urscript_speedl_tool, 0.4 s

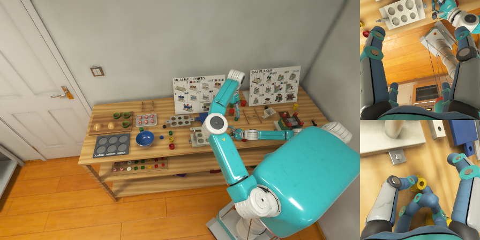R 345 1189 865, -42 71 56, 79 -2 61, 15, tips 0 -14 123, 61 0 123, 0 14 125, 17 0 79. L 244 794 754, 0 100 0, 82 0 57, 126, tips 0 73 123, 73 0 123, 0 -73 123, -73 0 123. Base. Camera 1211, -3 76 65, 100 4 0

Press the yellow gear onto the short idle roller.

speedl(in_tool([0.081, 0.037, -0.090, -0.02, -0.43, 0.12]), a=5) # right
rq_move(255) # right
set_thumb([0.000, 0.000, 0.000]) # right
set_index([0.000, 0.000, 0.000]) # right
set_middle([0.000, 0.000, 0.000]) # right
set_ring([0.000, 0.000, 0.000]) # right
speedl(in_tool([0.000, 0.000, 0.000, 0.00, 0.00, 0.00]), a=5) # left
rq_move(0) # left
set_thumb([0.000, 0.000, 0.000]) # left
set_index([0.000, 0.000, 0.000]) # left
set_middle([0.000, 0.000, 0.000]) # left
set_ring([0.000, 0.000, 0.000]) # left
set_base([0.000, 0.000, 0.000])
